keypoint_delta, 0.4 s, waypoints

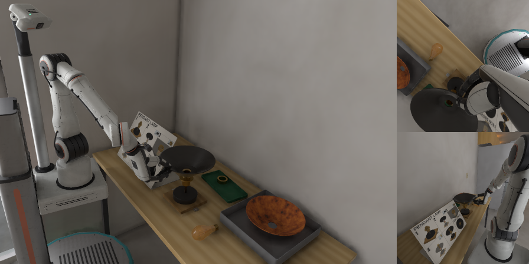R -85 677 1069, 70 32 64, -18 95 -27, 0, tips 24 58 176, 30 79 174, 6 77 172, -14 57 94, -31 55 84. Camera 905, 3 42 91, 100 -8 0

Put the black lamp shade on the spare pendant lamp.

R499509499501497501501497501t503528488i499488495m500488494r500500500l500500500
